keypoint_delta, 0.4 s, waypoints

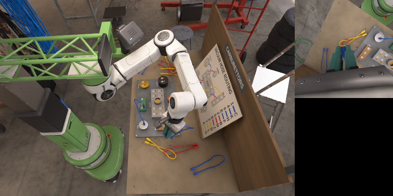R 45 761 292, -20 96 -19, -67 0 74, 12. Base. Camera 1125, -5 84 55, 100 7 0

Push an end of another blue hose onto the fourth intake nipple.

R519508548488494489517501479 B500500500
